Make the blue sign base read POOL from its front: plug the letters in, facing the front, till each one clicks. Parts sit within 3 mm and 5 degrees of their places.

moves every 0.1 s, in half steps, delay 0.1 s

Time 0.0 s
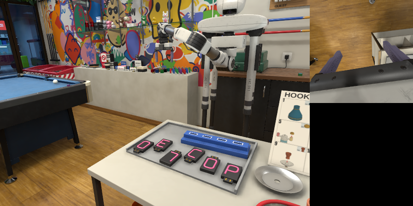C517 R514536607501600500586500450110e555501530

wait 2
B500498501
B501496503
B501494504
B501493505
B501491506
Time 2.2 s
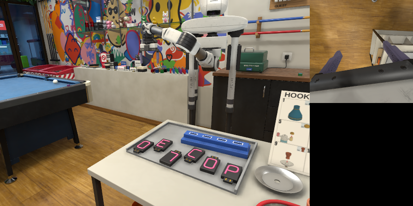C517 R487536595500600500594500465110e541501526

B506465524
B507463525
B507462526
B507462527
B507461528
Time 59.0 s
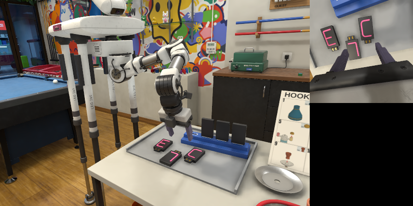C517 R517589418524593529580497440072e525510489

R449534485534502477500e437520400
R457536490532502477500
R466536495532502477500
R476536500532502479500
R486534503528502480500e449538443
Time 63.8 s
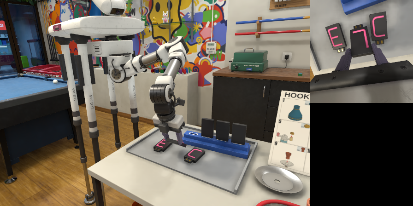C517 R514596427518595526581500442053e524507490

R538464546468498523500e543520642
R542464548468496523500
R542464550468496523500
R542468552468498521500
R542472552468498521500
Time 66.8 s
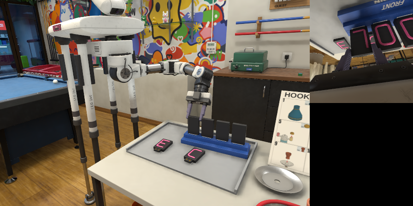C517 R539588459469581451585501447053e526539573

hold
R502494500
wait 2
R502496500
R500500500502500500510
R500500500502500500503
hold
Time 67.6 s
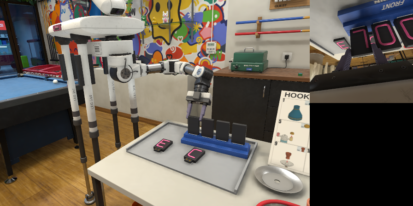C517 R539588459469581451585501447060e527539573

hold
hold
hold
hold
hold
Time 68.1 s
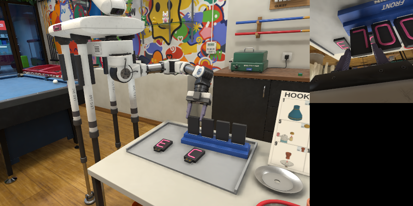C517 R539588459469582452585501447056e527538573

R502494504
R503484506
R507468511500500500503
R509454515500500498530e493486511
R511440517504500496500
R509432515509500495534
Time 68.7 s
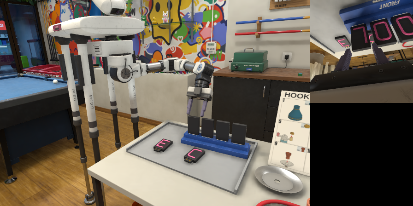C517 R540582461469582452585501447056e526536574

R507428511515500491500
R503432508519500488500
R502448504515500489500
R502466502511500493500
R502484500506500497500
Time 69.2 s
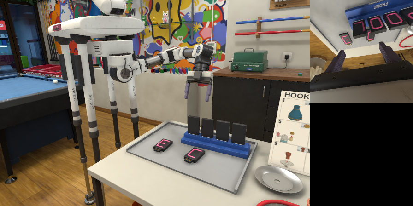C517 R542565464477589462585500447090e525520572

hold
hold
hold
hold
hold
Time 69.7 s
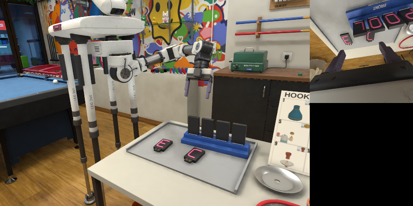C517 R542563464478591464585500447090e525517570

hold
hold
hold
hold
hold
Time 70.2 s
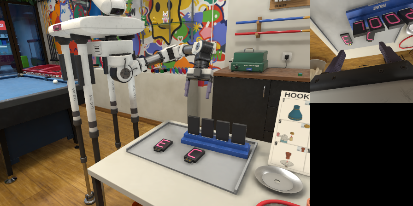C517 R542563464478591464585500447090e525517570

done
